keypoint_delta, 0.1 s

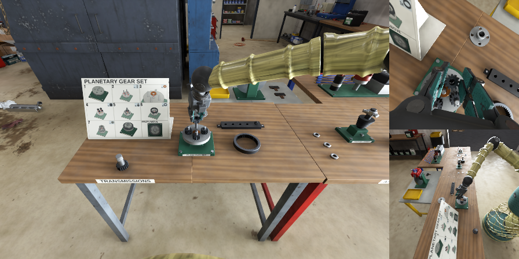R 6 453 651, -11 92 39, 96 0 27, 32. Base. Camera 1449, 0 64 77, 100 0 0

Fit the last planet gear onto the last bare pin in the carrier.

R500513500532500509469500492 B500500500
